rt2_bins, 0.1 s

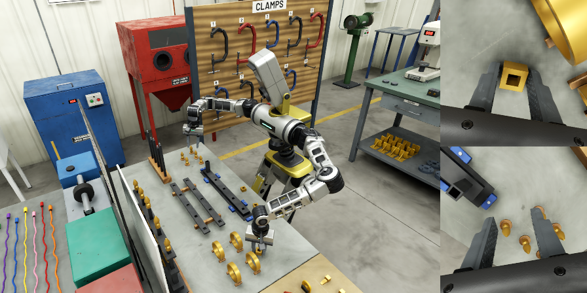R 409 -285 187, 12 1 -99, 82 -56 10, 40. L 453 377 16, 0 0 -100, 67 -74 0, 33. Base. Camera 955 956 1019, -43 -73 -53, -85 53 -4

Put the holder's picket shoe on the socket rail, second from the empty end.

0 128 128 128 128 128 128 163 128 128 128 128 128 128 255 128 128 128
